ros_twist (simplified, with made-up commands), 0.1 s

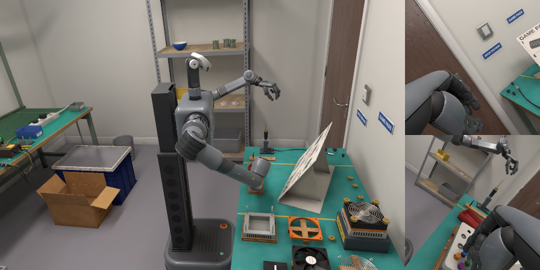R 344 -215 84, -5 26 -96, 10 96 26, 0, tips 24 44 81, 23 47 124, 6 44 75, -13 40 67. L 499 420 269, 37 -22 -90, -86 28 -42, 13, tips 17 -32 124, 25 -62 125, 6 -62 125, -13 -40 67. Base. Camera 279 -1417 910, -13 89 -44, 99 11 -8

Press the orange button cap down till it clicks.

right_twist: {linear: {x: -0.003, y: -0.002, z: -0.021}, angular: {x: -0.36, y: -0.02, z: 0.03}}
right_gripper: {position: 0.000}
right_thumb: {thumb_x: 0.000, thumb_y: 0.000, thumb_z: 0.000}
right_index: {index_x: 0.000, index_y: 0.000, index_z: 0.000}
right_middle: {middle_x: 0.000, middle_y: 0.000, middle_z: 0.000}
right_ring: {ring_x: 0.000, ring_y: 0.000, ring_z: 0.000}
left_twist: {linear: {x: 0.000, y: 0.000, z: 0.000}, angular: {x: 0.00, y: 0.00, z: 0.00}}
left_gripper: {position: 0.013}
left_thumb: {thumb_x: 0.000, thumb_y: 0.000, thumb_z: 0.000}
left_index: {index_x: 0.000, index_y: 0.000, index_z: 0.000}
left_middle: {middle_x: 0.000, middle_y: 0.000, middle_z: 0.000}
left_ring: {ring_x: 0.000, ring_y: 0.000, ring_z: 0.000}
cmd_vel: {linear: {x: 0.000, y: 0.000}, angular: {z: 0.00}}
